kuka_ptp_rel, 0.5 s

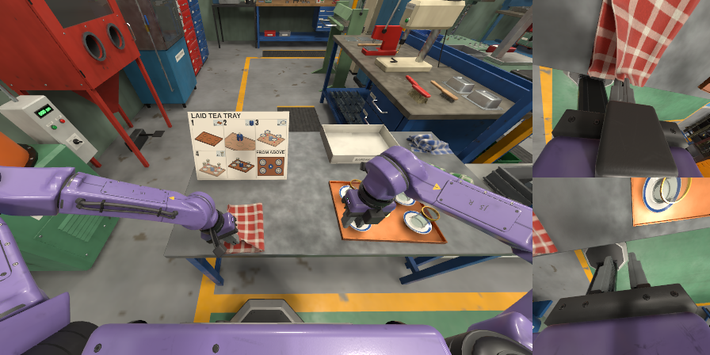R joints 80 74 111 137 53 123 19, 350 -237 996, 0 0 -100, 2 -100 0, 27. L joints 123 45 38 134 -75 -42 100, 350 107 864, 1 -33 -94, 25 -91 32, 2. Torso joints 739. Base. Head 0 50. Camera 127 0 1451, 64 0 -77, 0 -100 0

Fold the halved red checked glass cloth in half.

L: PTP_REL {A1 -1.91, A2 5.53, A3 -3.14, A4 0.74, A5 -2.97, A6 2.14, A7 -11.46}
L: GRIP(3.7)
